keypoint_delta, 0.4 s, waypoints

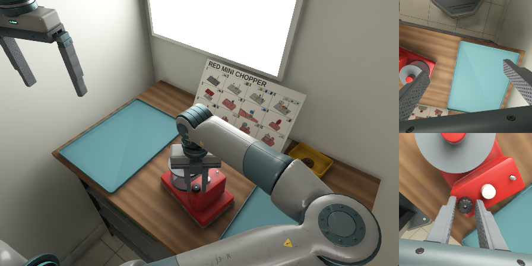R -9 656 429, 0 100 0, 100 0 3, 33. L -332 342 497, 0 100 0, -96 0 27, 128. Camera 803, 0 71 71, 100 0 0

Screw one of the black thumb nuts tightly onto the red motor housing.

R500500500528500456472500546 L500500500500500500500500500
